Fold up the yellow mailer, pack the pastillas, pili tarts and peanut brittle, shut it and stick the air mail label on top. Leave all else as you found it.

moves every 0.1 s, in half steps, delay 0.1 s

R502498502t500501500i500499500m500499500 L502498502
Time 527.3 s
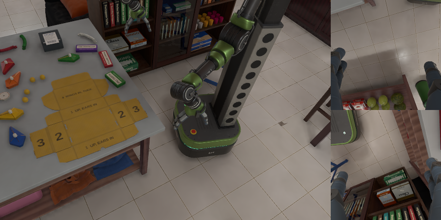C550 R479741604500600500402500482126t500425646i512574647m488574647e542655616 L550741430500600500598500518126t500575645i512426647m488426647e588662489

R500514498497500507500t500509500i500491500m500491500 L504512497496502503500
R494536493495502517500t500512500i500488500m500488500 L506536489494506509500
R496538480493502526500t500511499i500489499m500489499 L507544484492506512500
R501518465490502531500t500510499i500490499m500490499
R508486451486502531500t500503500i500498500m500498500
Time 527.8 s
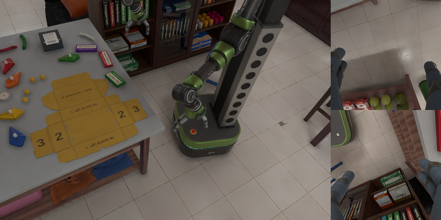C550 R478745602492600498402492483105t500438646i512560647m488560647e544656616 L551746428496600497599504516126t500575645i512426647m488426647e589663489

R515464442482504530500t500514501i500490501m500490501 L504504499498502502500
R514460450483504526500t500504501i500497501m500497501
R510472467t500514501i500489501m500489501
Rt500499499i500501499m500501499
R501494496496500503500t500496499i500502499m500502499
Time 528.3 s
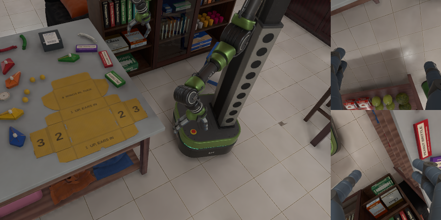C550 R480740593475596489404474486082t500451647i512550648m488550648e558663617 L551747427495600497599506515126t500575645i512426647m488426647e589663489

hold
hold
R502498502
hold
hold
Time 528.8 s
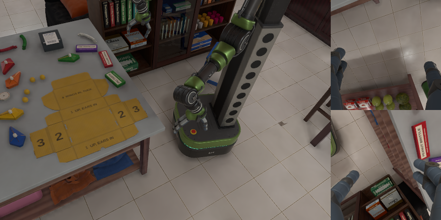C550 R480740593475596488405473486091t500445646i512554647m488554647e559663617 L551747427495600497599506514126t500575645i512426647m488426647e589663489

R505498503 L505496503
hold
hold
hold
hold
B502498504
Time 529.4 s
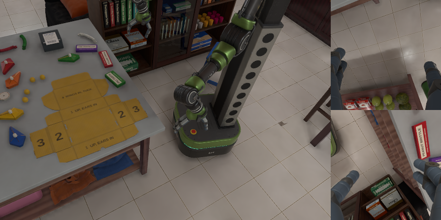C550 R480740593475596488405473486091t500445646i512554647m488554647e560663617 L551747427495600497599506515126t500575645i512426647m488426647e590663490

B507494513
B515488526
B523482540
B529476552
B535471562
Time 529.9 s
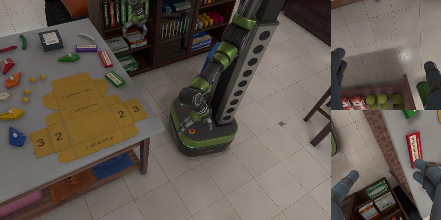C550 R470740583476596486407473476091t500445646i512554647m488554647e545663615 L558747426495600496597506525126t500575645i512426647m488426647e589663492

B540468570
B544467576
B545466579
B545466579
B544466578
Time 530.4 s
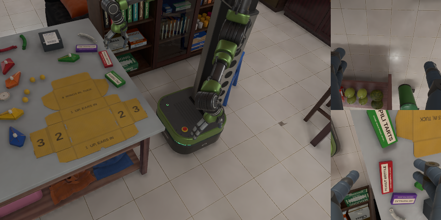C550 R448740557480596480415473455091t500445646i512554647m488554647e518663608 L572747425496600495588506547126t500575645i512426647m488426647e587663496

B542468574
B538471567
B532475557
B526479546
B519484534
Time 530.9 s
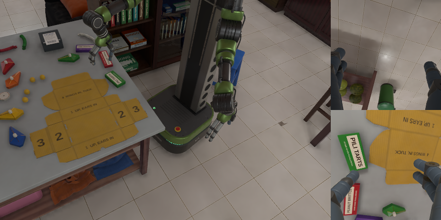C550 R434740524486596476429473435091t500445646i512554647m488554647e487663589 L587747428498600494573506568126t500575645i512426647m488426647e584663501

B511490521
hold
hold
hold
hold
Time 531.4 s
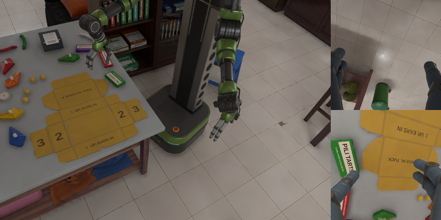C550 R434740520487596476432473432091t500445646i512554647m488554647e483664587 L590747429498600494571506571126t500575645i512426647m488426647e583663502

hold
hold
hold
hold
hold
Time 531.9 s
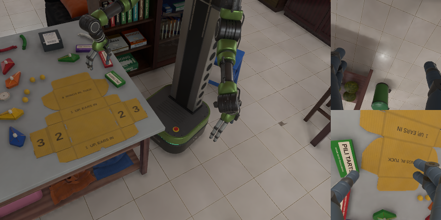C550 R433740519487596476432473432091t500445646i512554647m488554647e483663586 L589747429498600494571506571126t500575645i512426647m488426647e583663502

hold
hold
hold
hold
R500502502 L500500502
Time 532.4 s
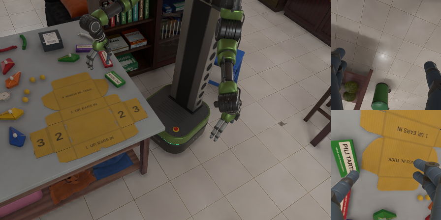C550 R434740519487596476432473432091t500445646i512554647m488554647e483663586 L590747429498600494571506571126t500575645i512426647m488426647e583663502

R500512502e498512498 L501510504e500512498
R501528504e498530498 L501528504e500530498
R501548504e497546496 L501548504e499546496
R500562502e497554496 L500562502e499554494
R500566502e497556495 L500566500e498556492
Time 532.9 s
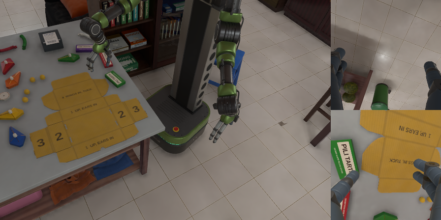C550 R434745519487596476432473432091t500445646i512554647m488554647e483667586 L590752429498600494571506571126t500575645i512426647m488426647e583666502

R500562502e497558496 L500560500e499558496
R500548502e500558500 L500546502e500558502
hold
L501512504
hold
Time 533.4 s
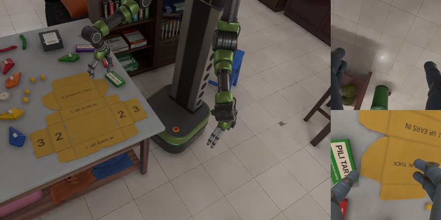C550 R434755519487596476432473432091t500445646i512554647m488554647e483678586 L590762429498600494571506571126t500575645i512426647m488426647e583678502

hold
hold
hold
R526508519498500498500
R555516538496500499500
R581526555493502497500
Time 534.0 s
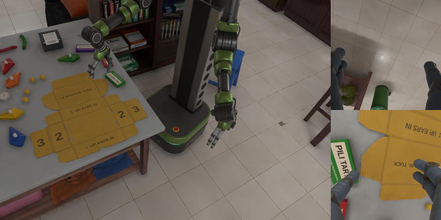C550 R434755519487596475432473432091t500445646i512554647m488554647e483678587 L590762429498600494571506571126t500575645i512426647m488426647e583678502

R588524561493502497500
R586508562498502492500
R575490558504500489500
R552484542506498491500
R530488526
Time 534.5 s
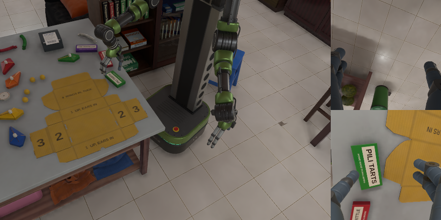C550 R449758530489596474430474433091t500445646i512554647m488554647e495683600 L590762429498600494571506571126t500575645i512426647m488426647e583678502

hold
R506498507502500498500
hold
hold
R493526507508500490500
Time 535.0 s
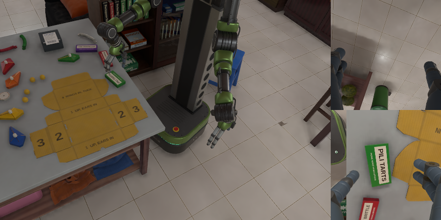C550 R453757533492597476430477432091t500445646i512554647m488554647e497684602 L590762429498600494571506571126t500575645i512426647m488426647e583678502

R486552511517500482500t500504500i500497500m500497500
R480576514523500475500t500502500
R481582516525500472500t500503500i500497500m500497500 L498498502
R485580515520500479500t500503500i500497500m500497500
R490576512514500487500
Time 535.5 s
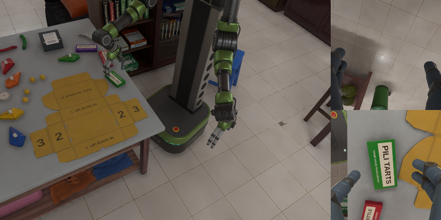C550 R451766535503599485428492431086t500448646i512551647m488551647e489681594 L590762429498600494571506571126t500575645i512426647m488426647e583678502

R496572511t500506500i500495500m500495500
R500568508t500501500i500499500m500499500
R501548506t500505500i500496500m500496500
Rt500499500i500499500m500499500
Rt500499500m500500501
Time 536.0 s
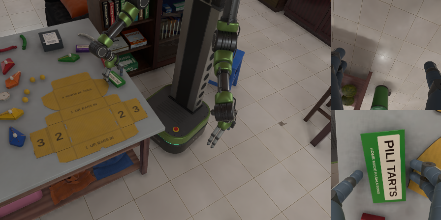C550 R450780536508599491428500431075t500454646i512547646m488546646e480676583 L590762429498600494571506571126t500575645i512426647m488426647e583678502

Rt500505500i500495500m500494501
R503510505t500505500
R503510505t500505500i500495500
Rt500505500i500495500m500494501
Rt500505500i500495500m500494502
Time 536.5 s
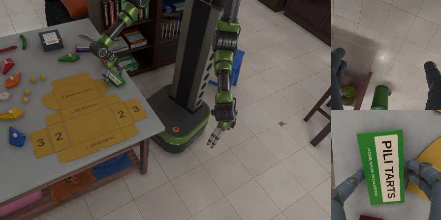C550 R449780535506599490428498431069t500457646i512542646m488544645e480677584 L590762429498600494571506571126t500575645i512426647m488426647e583678502

Rt500505500i500495500m500494502
Rt500505500i500495500
Rt500500499i500499500
Rt500499500
hold
Rt500504500i500498500m500497501
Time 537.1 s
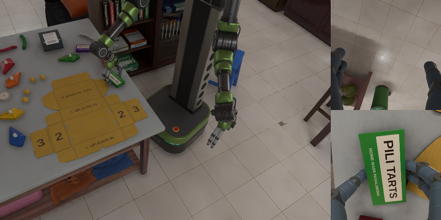C550 R449780535506599490428497431062t500461646i512538647m488543645e480677584 L590762429498600494571506571126t500575645i512426647m488426647e583678502

Rt500508499i500495499m500494501
Rt500510498i500492499m500492501
hold
Ri500490499m500490501
hold
Ri500489499
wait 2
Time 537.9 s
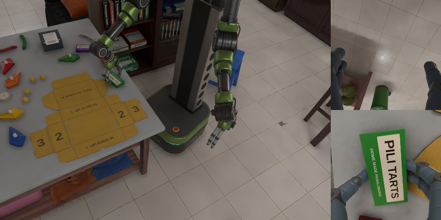C550 R449780535506599490428497431058t500465645i512538647m488543645e480677584 L590762429498600494571506571126t500575645i512426647m488426647e583678502

R506478509 L483494479487490499500
R506446507 L468490455474482495500
R493412493496502501500 L454482434464472495500
R477392476488504509500t500508499m500496500 L449478429460468494500
R472404471484508513500 L445476430460466496500
R470424474485512515500 L443474432461466498500
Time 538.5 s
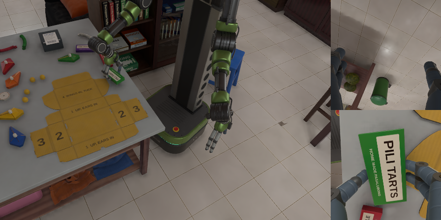C550 R448769534505599488427495431055t500465645i512537647m488538646e485680590 L583760419503597477561517578126t500575645i512426647m488426647e581677500

R463452471485516517500 L440472435461464500500
R450470467484520520500 L438470437462464502500
R430476459482526522500 L437468442462462502500
R411470455480532522500 L436466446462462504500
R393452457484538520500 L435464452465460507500
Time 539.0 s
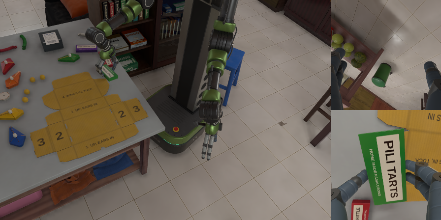C550 R440760528493597479422481440055t500465645i512537647m488538646e486680592 L573755407510590457544535583126t500575645i512426647m488426647e577676498

R382436465487540515500 L434462457465460509500
R381424476490542510500 L433462463468460511500
R381416486493544506500 L432462467468458513500
R383408496495544505500 L433462471470458514500
R385404499495546505500 L430462476473458516500
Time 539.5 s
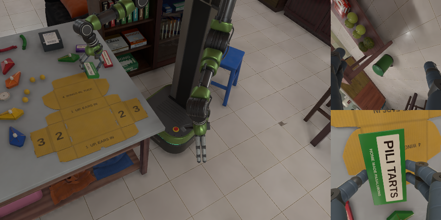C550 R416748521476594475411469467055t500465645i512537647m488538646e476676586 L560748397521578441516557581126t500575645i512426647m488426647e571674496

R388400503495546507500 L431462482473458518500
R392396502496548509500 L430464486475458517500
R398392503498548511500 L429464490475456519500
R403388504498548511500 L431464492477458519500
R407386503496550511500 L448474496485470515500
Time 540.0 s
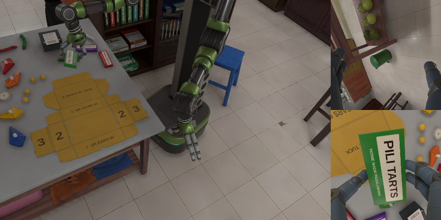C550 R397731520466592481407464493055t500465645i512537647m488538646e468672583 L548741394529571436491569572126t500575645i512426647m488426647e567673495

R415390503494548511500
R439416502496536509500 L490492502
L498494502498498502500
R488478502
R496492503
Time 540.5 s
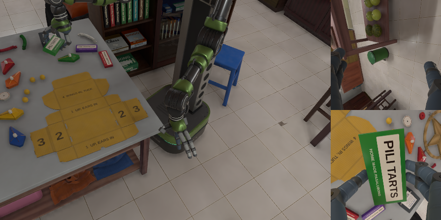C550 R382713521457590489411459519055t500465645i512537647m488538646e460667580 L541738393533569435477572565126t500575645i512426647m488426647e565672494

hold
hold
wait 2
L502500500
hold
hold
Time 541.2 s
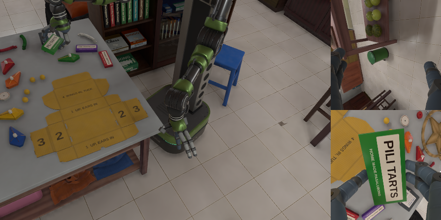C550 R381712521456589490411459520055t500465645i512537647m488538646e460667580 L541738393533569435477572565126t500575645i512426647m488426647e565672494

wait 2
R502500502 L500500502
R502510502e495508497 L500508502e497508496
R502522502e495522497 L500522502e497522496
R502540502e495538497 L500538502e497540496
R500554502e495550497 L502554502e497550495
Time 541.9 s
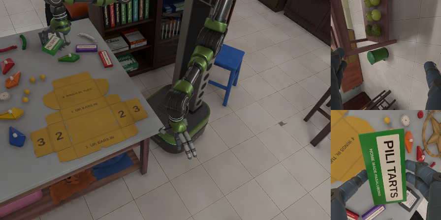C550 R382715521456589490411459520055t500465645i512537647m488538646e460670580 L541741393533569435477572565126t500575645i512426647m488426647e564674494

R500568502e498556498 L502568502e497554495
R500568502e498556498 L502568502e497556495
R502564502e498556498 L500564502e497556495
R502558502e497556496 L500558502e497556495
R502558502e497556496 L500558502e497556495
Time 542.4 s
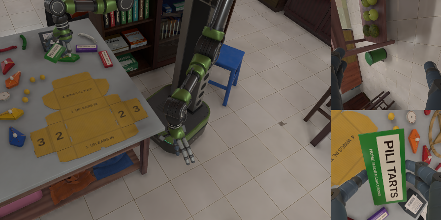C550 R381726521456589490411459520055t500465645i512537647m488538646e460679580 L541752393533569435477573565126t500575645i512426647m488426647e564683494

R502558502e495556497 L502558502e497556495
R500556502e495556497 L502556502e497556496
R500554502e495556497 L502556502e497556496
R500554502e495556497 L500554502e497556496
R503556504e497556496 L500556502e497556496
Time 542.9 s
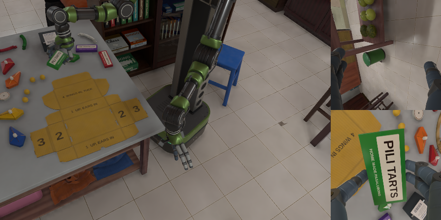C550 R381737521456589490411459520055t500465645i512537647m488538646e460690580 L541764393533569435477572565126t500575645i512426647m488426647e564694494

R503556504e498556498 L500556502e497556496
R502556502e497556496 L500556502e497556496
R502556502e495556497 L500558502e497556496
R500554502e495556497 L502554502e497558496
R500544502e495556497 L502546502e500560498
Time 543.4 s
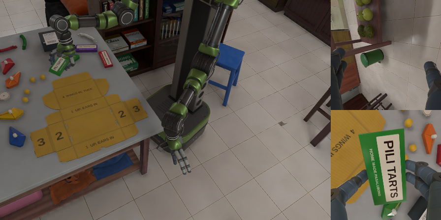C550 R381750521456589490411459520055t500465645i512537647m488538646e460703580 L541776393533569435477572565126t500575645i512426647m488426647e564708494

R500530502e495542497 L502530502e500546500
hold
hold
hold
hold
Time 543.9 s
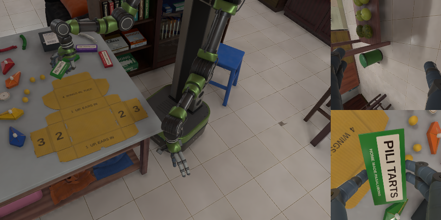C550 R381753521456589490411459520055t500465645i512537647m488538646e460709580 L541780393533569435477572565126t500575645i512426647m488426647e565714494

R490504512498514490500 L476496505495488507500
R479508525496526482500 L453490510491474514500
R469508537495536475500 L431484514488464521500
R466506544494540473500 L422478518489460525500
R469502549492542473500 L421476521489458527500
R474502552492544473500 L421476524491458526500
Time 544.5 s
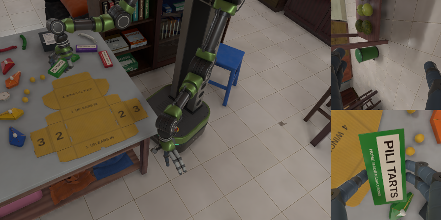C550 R377755526466594495412470536055t500465645i512537647m488538646e453705581 L532778394538569438459573555126t500575645i512426647m488426647e560712494

R477500556491546475500 L420476527492458528500
R479502557489546476500 L418476529494458530500
R482506559490548480500 L416476530496460529500
R480510559488548482500 L415476532498460531500
R479514557489548484500 L415474534498460531500
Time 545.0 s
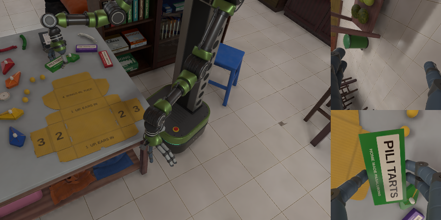C550 R373756536480598497423487563055t500465645i512537647m488538646e449704587 L516773399541573445433565537126t500575645i512426647m488426647e554710494

R479518555489548484500 L413472534501460533500
R480520553489550486500 L413470534501460533500
R484520552489548488500 L413470534503462532500
R490514539493536493500 L414468536505462534500
L416466538507462533500
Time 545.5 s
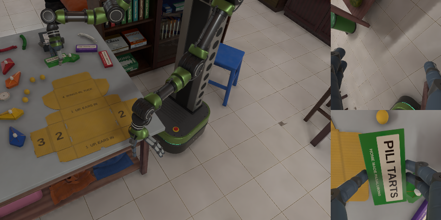C550 R369759546488599495444498583055t500465645i512537647m488538646e448704592 L501769405539580455416551518126t500575645i512426647m488426647e550708494

L415466542509462533500
L414468546511464532500
L410476559515464532500
R502498502500500500500 L408488576519466533500
L408496590523468530500
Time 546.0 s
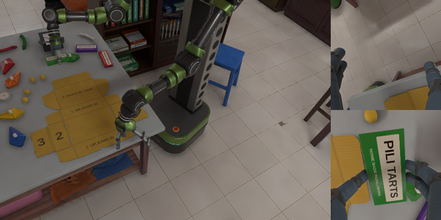C550 R368760548489599494452500588055t500465645i512537647m488538646e448706594 L484763413530590468405531498126t500575645i512426647m488426647e544706494

L416500595522470528500
L440500574519478521500
L467500546
hold
hold
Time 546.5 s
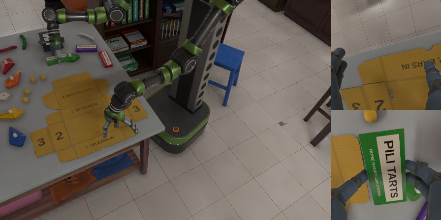C550 R368760549490599494452500588055t500465645i512537647m488538646e448705594 L469763429519597484403516484126t500575645i512426647m488426647e541706498

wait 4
R504496499 L504498499
R504496497
hold
L504498499
hold
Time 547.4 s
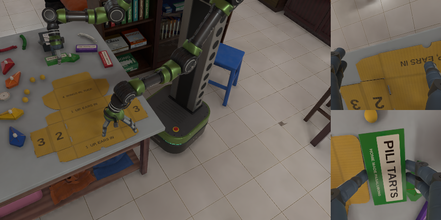C550 R368760548489599494452500588055t500465645i512537647m488538646e448705594 L469763429518597485403516484126t500575645i512426647m488426647e541706498

hold
R506520501
R511544502
R513566501
R511574502 L502500500
R509576502
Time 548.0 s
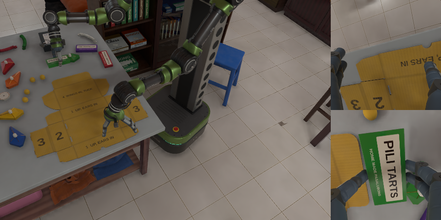C550 R369765548490599494452500588055t500465645i512537647m488538646e449706594 L469763429518597485403516484126t500575645i512426647m488426647e541706498

R507574503
R504560501
R502544502
R502524500
hold
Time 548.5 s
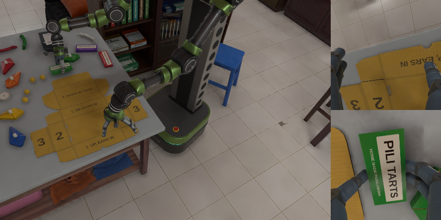C550 R370779548490599494452500587055t500465645i512537647m488538646e447705593 L469764429518597485403516484126t500575645i512426647m488426647e541706498

hold
R504502501
hold
hold
R502498500
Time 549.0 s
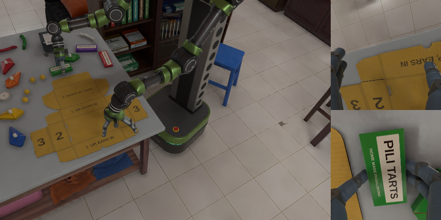C550 R370780548489599494452500588055t500465645i512537647m488538646e447705593 L469763429518597485403516484126t500575645i512426647m488426647e541705498

hold
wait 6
Rt500507500
Rt500504500i500495500m500498500
Rt500500499i500501500m500501500
Rt500499499i500502500m500502500
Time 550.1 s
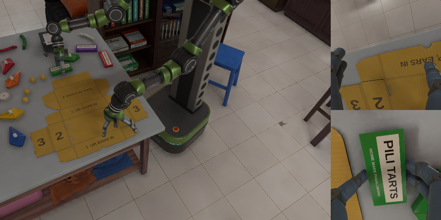C550 R369780548489599494452500588057t500464645i512537647m488538646e447705593 L469764429518597485403516484126t500575645i512426647m488426647e541705498

Rt500498500i500503500m500503500
Rt500496500i500503500m500504500
Rt500490500i500508500m500509500
Rt500488500i500509500m500514500
Rt500491501m500514500
Rm500510500
